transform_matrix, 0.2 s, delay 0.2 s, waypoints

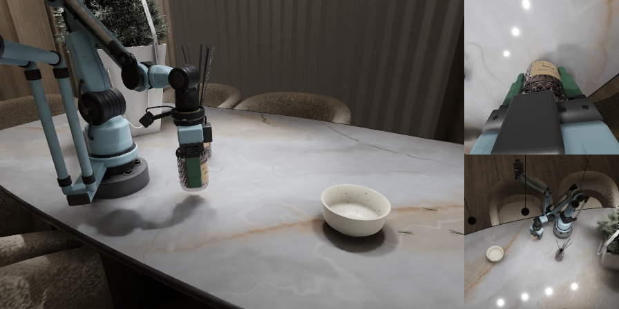R 196 -129 829, 0 0 -100, 0 -100 0, 67. Camera 189 -744 1141, 14 90 -40, 98 -17 -4
matrix: 1.000 0.000 -0.001 0.196 0.000 -1.000 -0.003 -0.129 -0.001 0.003 -1.000 0.829; gripper: 0.067

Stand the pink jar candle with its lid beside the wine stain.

matrix: 1.000 -0.001 -0.003 0.202 -0.001 -1.000 -0.006 -0.138 -0.003 0.006 -1.000 0.831; gripper: 0.050
